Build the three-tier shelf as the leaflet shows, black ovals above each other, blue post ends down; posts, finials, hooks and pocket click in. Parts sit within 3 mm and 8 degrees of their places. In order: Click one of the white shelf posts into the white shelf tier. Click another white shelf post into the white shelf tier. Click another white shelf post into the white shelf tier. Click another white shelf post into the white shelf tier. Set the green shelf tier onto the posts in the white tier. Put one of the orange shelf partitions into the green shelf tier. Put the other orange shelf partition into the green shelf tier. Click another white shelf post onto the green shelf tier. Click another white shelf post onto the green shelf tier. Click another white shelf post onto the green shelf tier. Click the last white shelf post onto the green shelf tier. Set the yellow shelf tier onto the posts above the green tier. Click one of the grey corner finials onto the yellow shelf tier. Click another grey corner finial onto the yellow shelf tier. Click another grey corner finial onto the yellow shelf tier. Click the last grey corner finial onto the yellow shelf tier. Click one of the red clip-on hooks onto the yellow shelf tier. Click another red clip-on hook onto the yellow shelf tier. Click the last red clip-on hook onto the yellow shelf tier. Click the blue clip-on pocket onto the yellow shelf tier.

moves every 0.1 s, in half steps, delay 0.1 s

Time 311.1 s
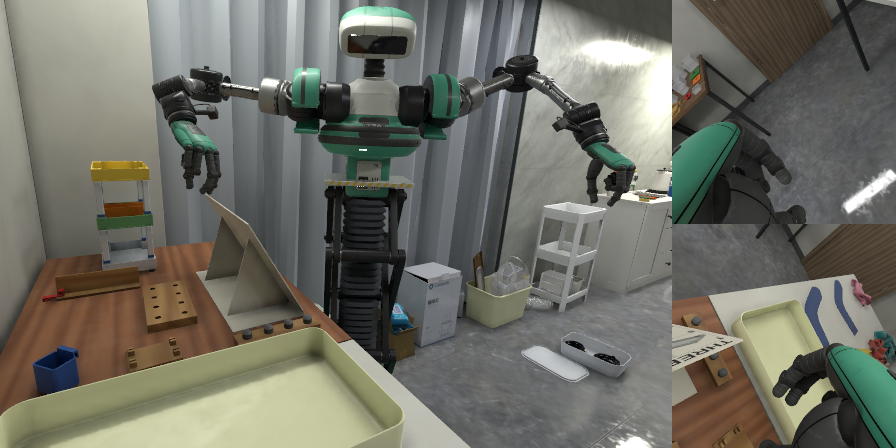C515 R423536451487599492585507448035t515522624i524572625m507572625r490540566l479539559e397475546 L660534466500600500459500591011t515472624i516435625m506457574r490459566l479461560e645451565

R510560413496474500500t499495501i500503501m500503501r500500501l500500501
R526532424496478500500
R548504440496480500500e523540434
R570486467496482500500i500501500
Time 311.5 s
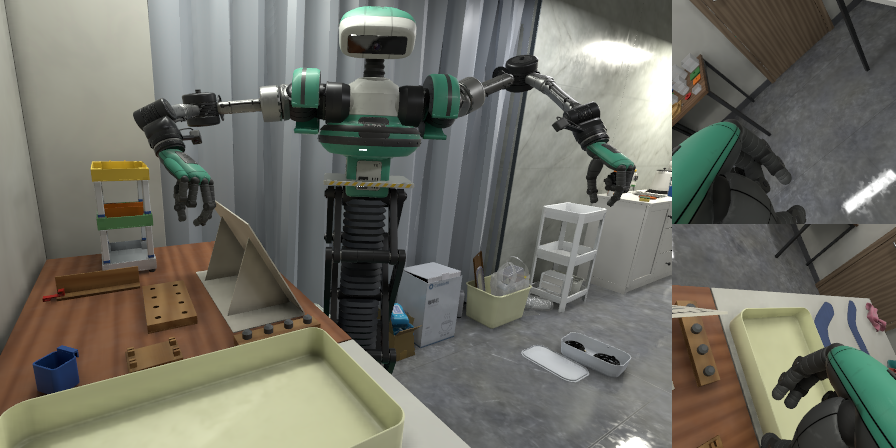C515 R426549434490599488593505464032t515524624i523571626m507571625r490540566l478539560e400492528 L660534466500600500459500591011t515472624i516435625m506457574r490459566l479461560e645451565

R585490490496482498500t500499500
R585522508498482498500
R571558513498482498500
R553590514498482498500
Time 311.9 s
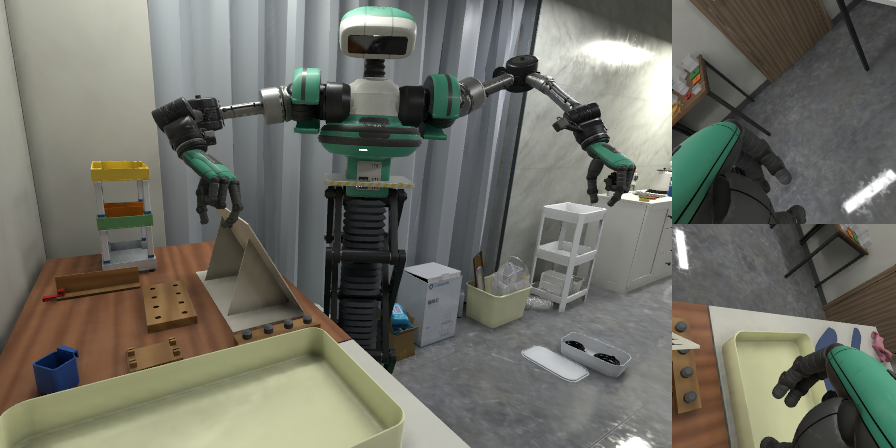C515 R441548430492599485597504476035t515522624i523572626m507572625r490540566l478539560e403496521 L660534466500600500459500591011t515472624i516435625m506457574r490459566l479461560e645451565

R537604511498482498500
R523610508498484498500
R519612507498484498500
R513614507498486498500
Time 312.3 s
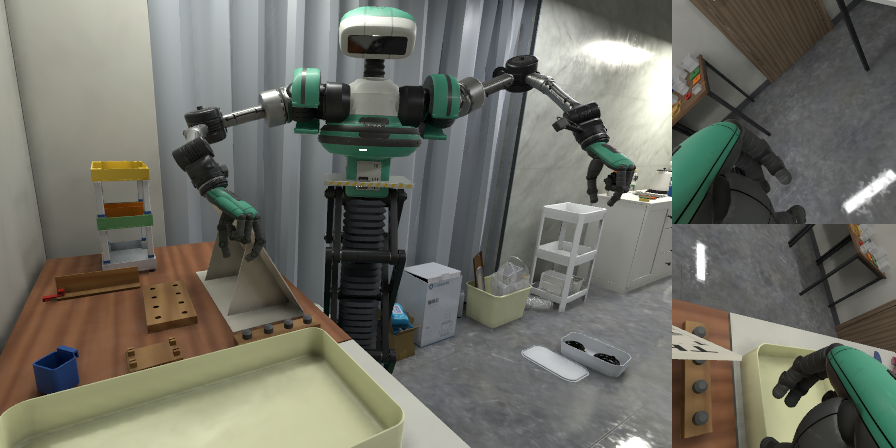C515 R450568433496598483599502488035t515522624i523572626m507572625r490540566l478539560e406503519 L660534466500600500459500591011t515472624i516435625m506457574r490459566l479461560e645451565

R508612505498488498500
R504608504498488500500
R504600502498490500500
R502578502498492500500
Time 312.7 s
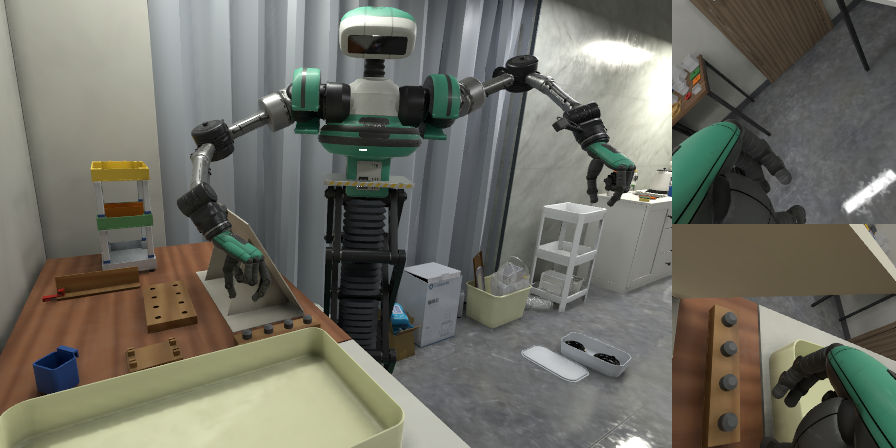C515 R452591434499598482600501497035t515522624i523572626m507572625r490540566l478539560e413514515 L660534466500600500459500591011t515472624i516435625m506457574r490459566l479461560e645451565

R502552502
R500524502500498500500
R500508500500498500500
R500498500
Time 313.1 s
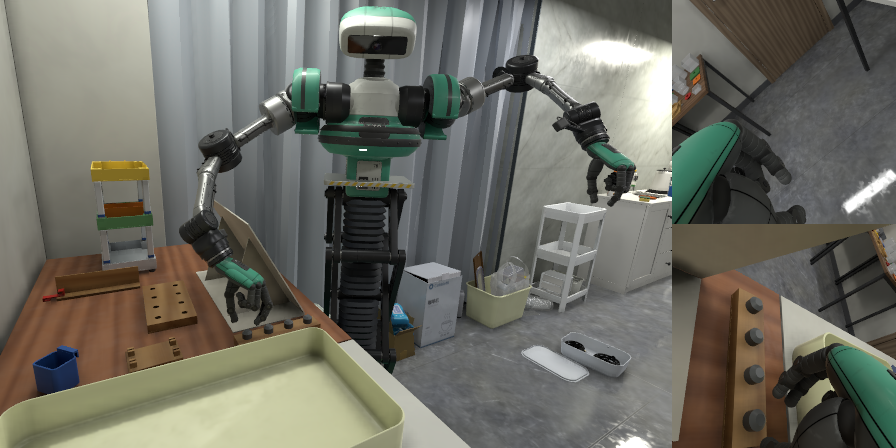C515 R453603434500598481600500501035t515522624i523572626m507572625r490540566l478539560e418519513 L660534466500600500459500591011t515472624i516435625m506457574r490459566l479461560e645451565

hold
hold
R502514500
R504528502
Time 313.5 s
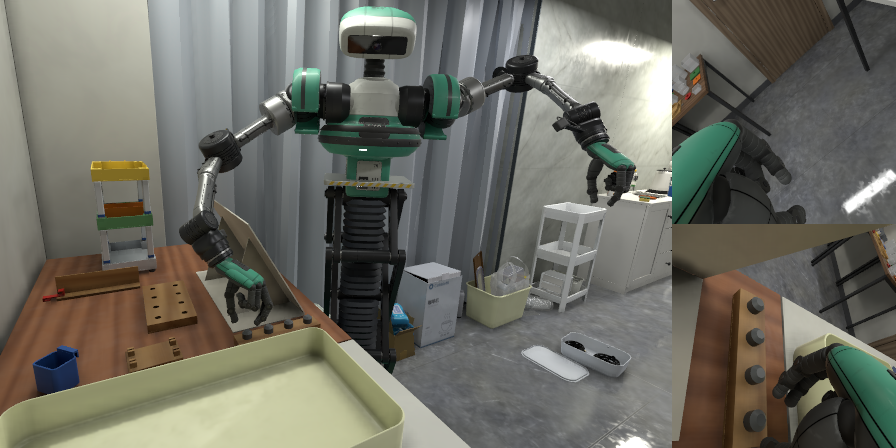C515 R453603434500598481600500501035t515522624i523572626m507572625r490540566l478539560e418519513 L660534466500600500459500591011t515472624i516435625m506457574r490459566l479461560e645451565

R504536502
R502532502
R500520500
hold
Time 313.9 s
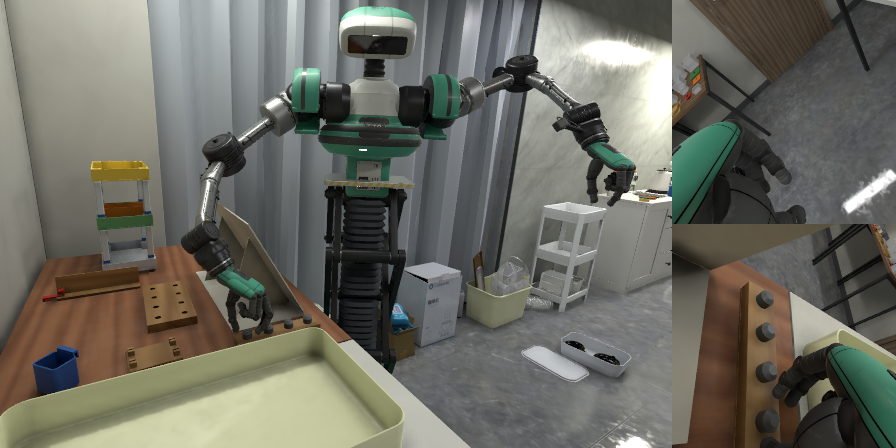C515 R454609434500598481600500501035t515522624i523572626m507572625r490540566l478539560e421522511 L660534466500600500459500591011t515472624i516435625m506457574r490459566l479461560e645451565

hold
Rt500503500i500496500m500497500
Rt500505500i500494500m500495500
Rm500495500
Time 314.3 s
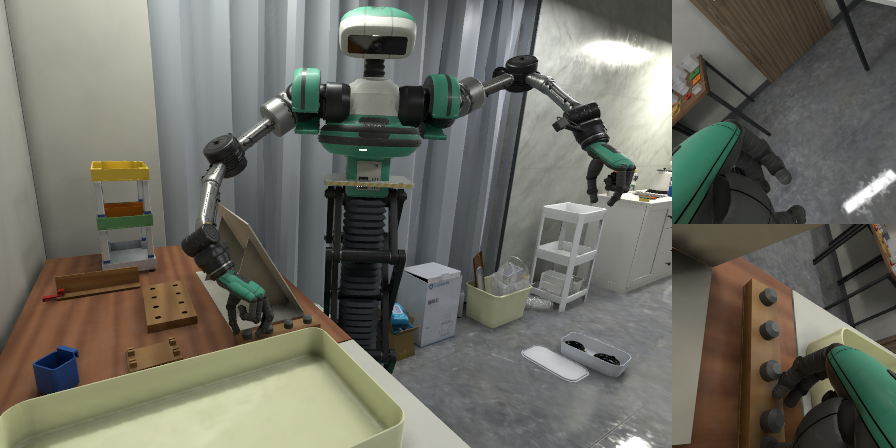C515 R454610434500598481600500501033t515523624i523571626m507571626r490540566l478539560e421523511 L660534466500600500459500591011t515472624i516435625m506457574r490459566l479461560e645451565

Rt500504500i500494500m500494500
Rt500504500i500494500m500494500
Rt500504500i500494500m500494500
Rt500504500i500494500m500494500
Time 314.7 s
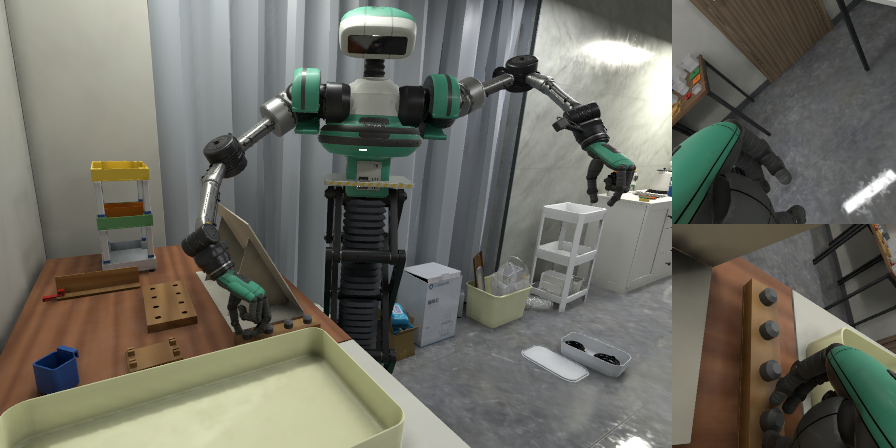C515 R454610434500598481600500501020t515528624i523563626m507563626r490540566l478539560e421523511 L660534466500600500459500591011t515472624i516435625m506457574r490459566l479461560e645451565

Rt500504500i500494500m500494500
Rt500501499i500498499m500499499
Rt501508498i499496498m500497498r500500499l501500499
Rt502515496i499494498m499495497r500500497l501500497
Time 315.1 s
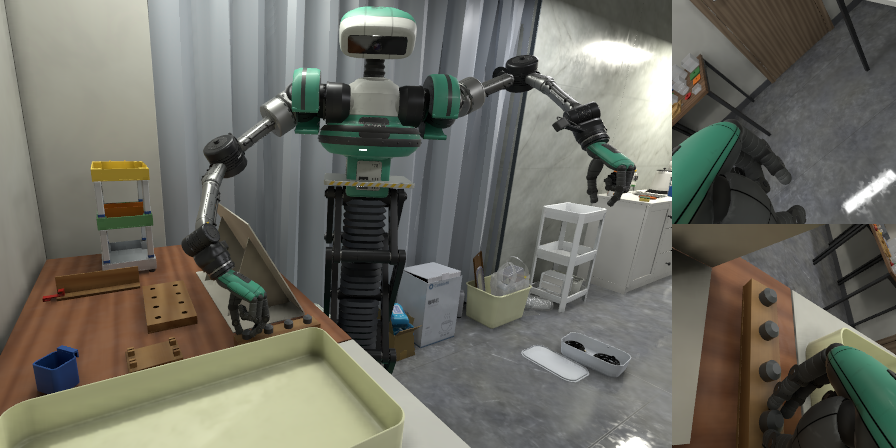C515 R454610434500598481600500501016t515528625i524560626m507560626r490540566l478539560e421523511 L660534466500600500459500591011t515472624i516435625m506457574r490459566l479461560e645451565

Rt502518494i499492497m499493496
Rt502517495m499493497r500500497
Rt501517495i498489496m500493497r500500497l501501497
Rt501516495
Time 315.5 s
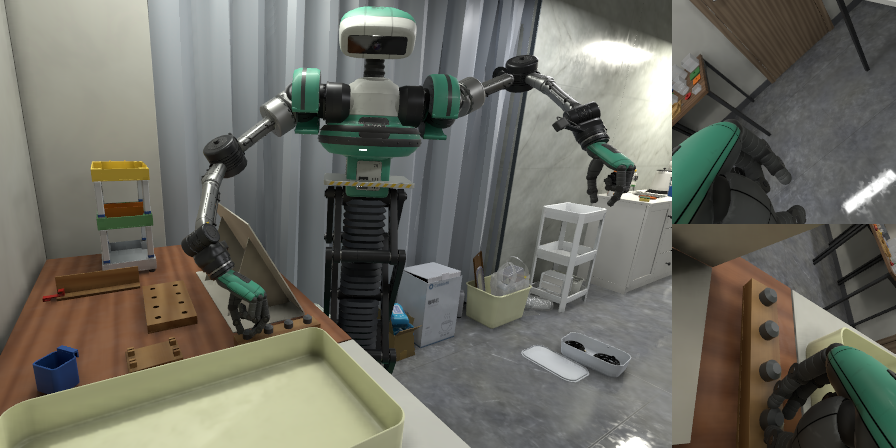C515 R453610434500598481600500501012t515532624i524560625m506559624r490540563l479539557e421523511 L660534466500600500459500591011t515472624i516435625m506457574r490459566l479461560e645451565

Rr500500497
Ri498490497r500500497l500500498
hold
R500488500500502500500r500501497l500500498
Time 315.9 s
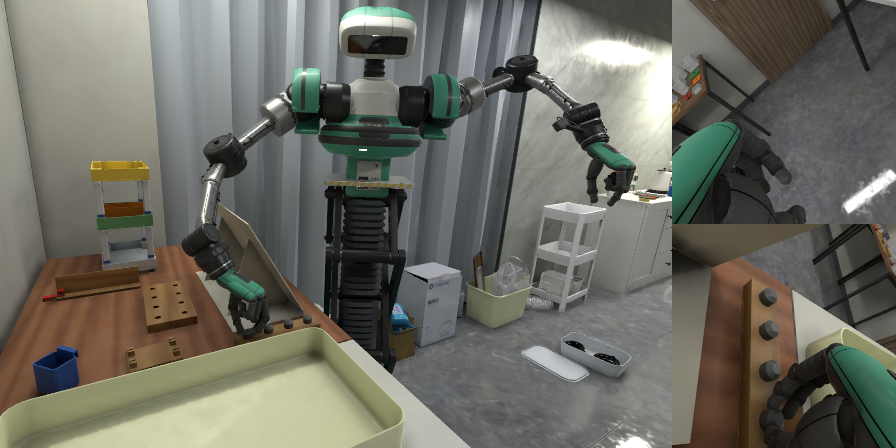C515 R454610434500598481600500501012t515532624i524559626m506559625r490540560l479540554e421523511 L660534466500600500459500591011t515472624i516435625m506457574r490459566l479461560e645451565

R498466500
R496436498500508500500
R492408499500514500500r500501498l500501499
R484392499500520500500
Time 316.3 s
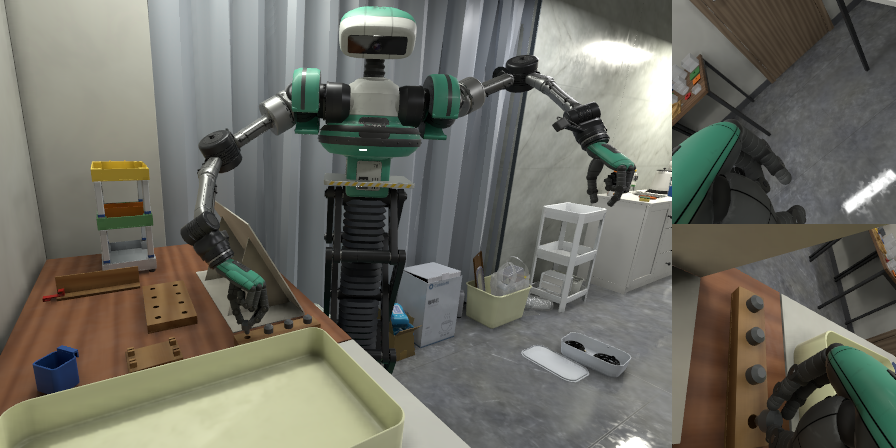C515 R453601434499598481600501497010t514533623i524558626m506558625r490541558l479540552e417519513 L660534466500600500459500591011t515472624i516435625m506457574r490459566l479461560e645451565

R474386500500522498500
R464388499500524498500t503514495r499502499l500501499
R452392498500524498500
R440398498500526500500
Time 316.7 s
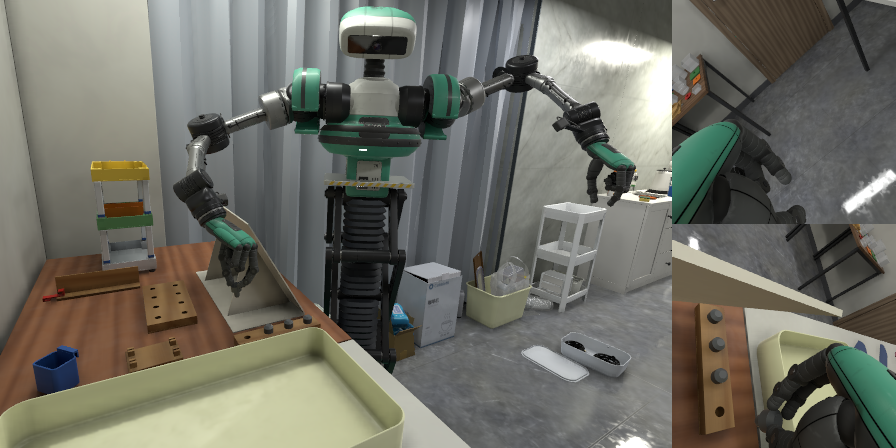C515 R447579434496598481598501482010t514534623i524558626m506558625r490542556l478541551e407508520 L660534466500600500459500591011t515472624i516435625m506457574r490459566l479461560e645451565

R430406501502526500500
R422414504502526498500
R414420506500526498500
R406428509500526500500
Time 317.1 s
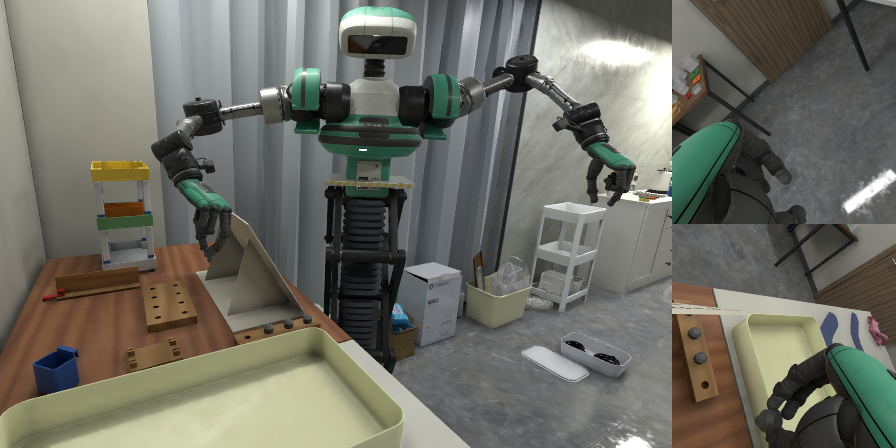C515 R432560434493598482593500464010t514534623i524558626m506558625r490543556l478542551e401496528 L660534466500600500459500591011t515472624i516435625m506457574r490459566l479461560e645451565

R401436511500526500500t503514496i497490496
R397442516500528500500
R395448520500528500500
R393454522500528500500
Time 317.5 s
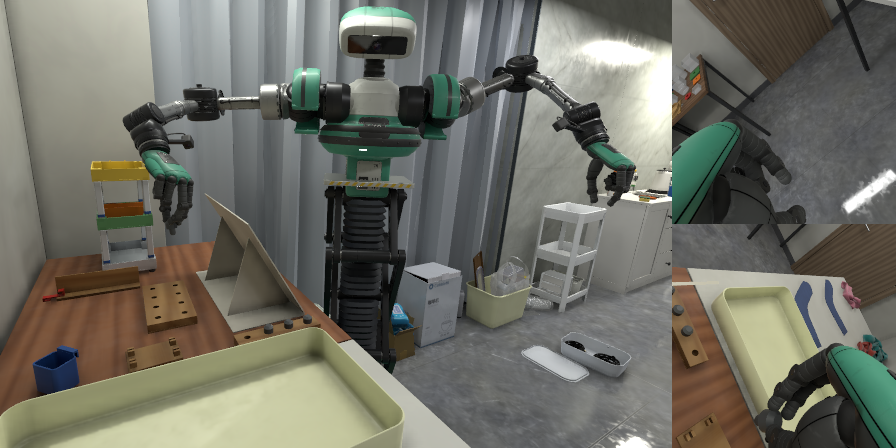C515 R412547437490598484585500447010t515533624i523558625m506558624r490543556l478542551e398487535 L660534466500600500459500591011t515472624i516435625m506457574r490459566l479461560e645451565

R394458526500528500500
R392464530500530500500
R392466534500530500500
R393470538502530500500
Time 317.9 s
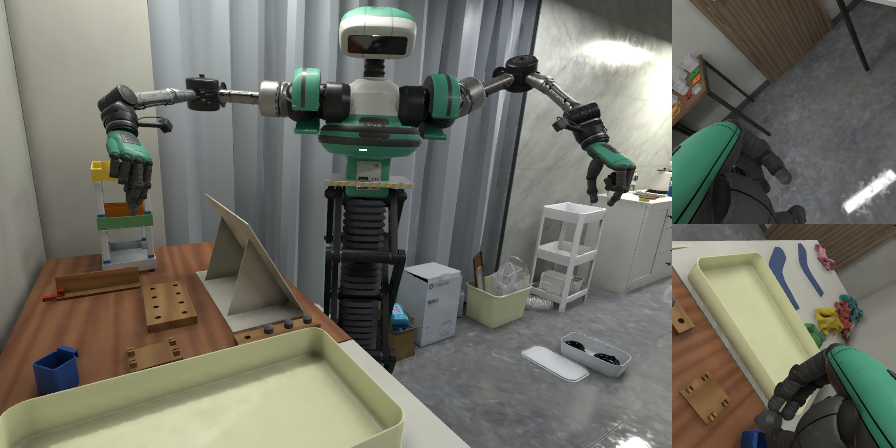C515 R390539442487598486572500431010t515533624i523558625m506558624r490543556l478542551e397479542 L660534466500600500459500591011t515472624i516435625m506457574r490459566l479461560e645451565

R393472542502532500500
R395476546500532502500
R395478550500532502500
R398480556500532502500
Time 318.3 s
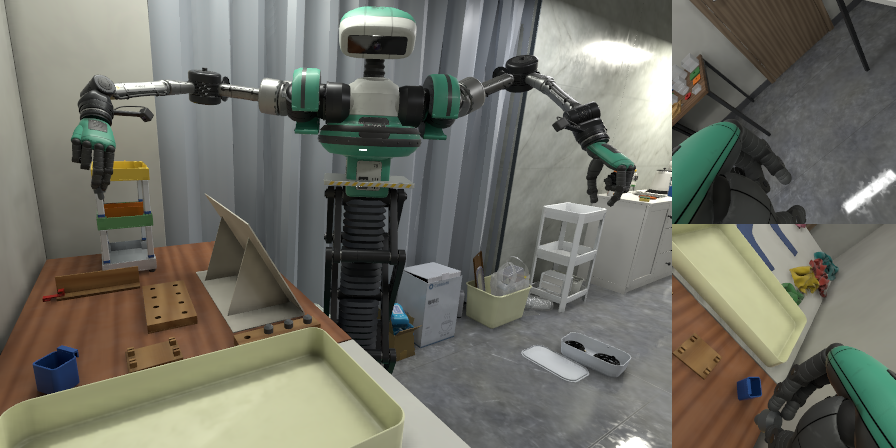C515 R369534450484598489556500417010t515533624i523558625m506558624r490543556l478542551e397474546 L660534466500600500459500591011t515472624i516435625m506457574r490459566l479461560e645451565

R400480560500532500500e501490518
R402482563500534500500
R405484567500534500500
R409486573500534502500
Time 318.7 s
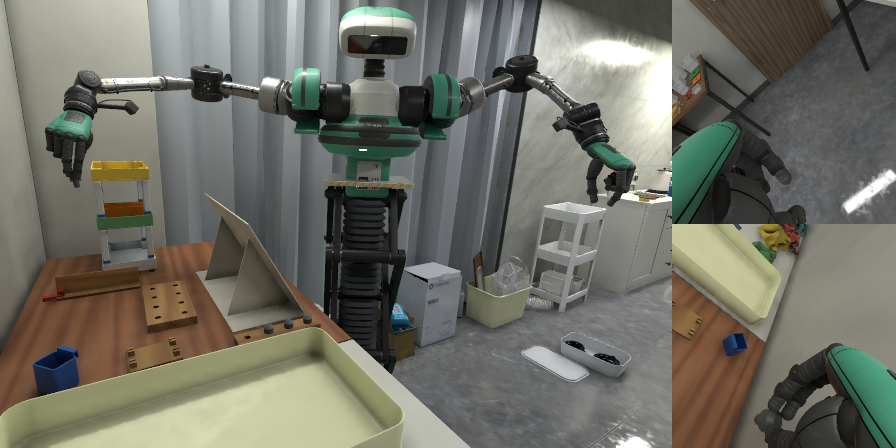C515 R348530463483598493535500406010t515533624i523558625m506558624r490543556l478542551e398471550 L660534466500600500459500591011t515472624i516435625m506457574r490459566l479461560e645451565

R411484577500534502500
R416484580502536500500
R420486584502536500500t503515495i499491497m500495498
R424488588500536500500
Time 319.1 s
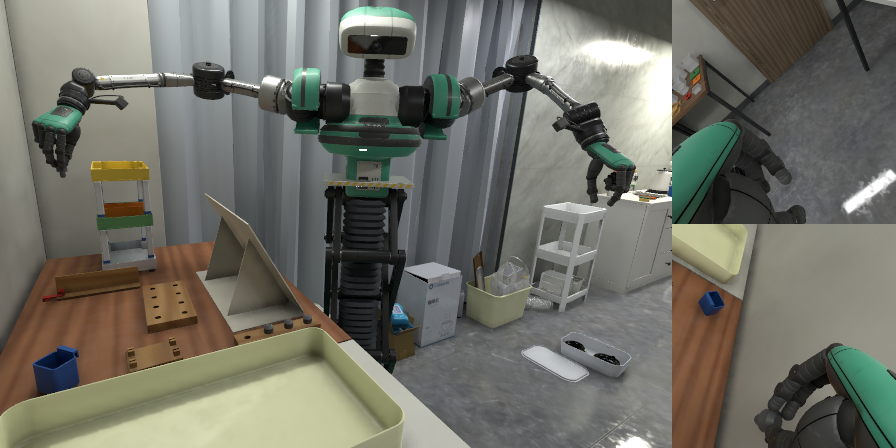C515 R330527478482598498511500401010t515533624i523558625m506558624r490543556l478542551e398469553 L660534466500600500459500591011t515472624i516435625m506457574r490459566l479461560e645451565

R427488592500536502500
R431488595500538502500t503515495i498490496m500493498
R437488597500538500500t500506498i499496499m500496499
R443488600500538500500t499491504i501503502m500503503r500497510l501497509
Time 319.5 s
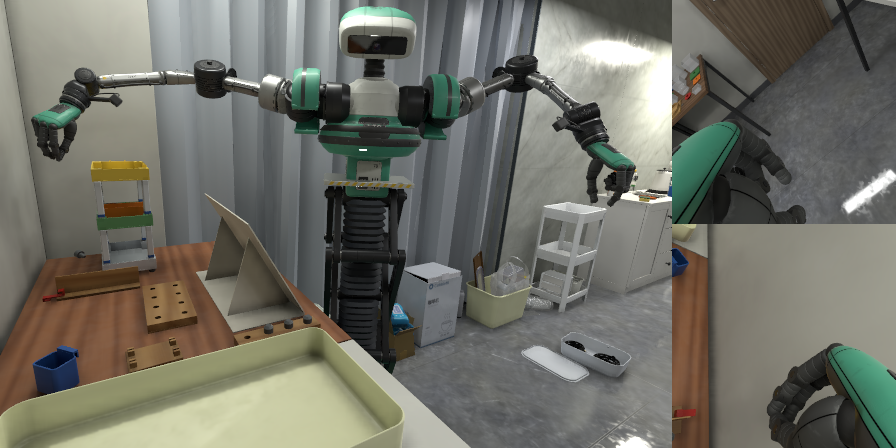C515 R316525497481598503485500401000t516543621i523552623m506552623r490543556l478542551e399467556 L660534466500600500459500591011t515472624i516435625m506457574r490459566l479461560e645451565

R448490604502538500500t499495504i501500502m500499503
R454490606502538502500t499497503i501499501m500499502
R458488609500540502500t500503501i500496500m500496500e506494528
R472492578500528500500t500506500e503500518
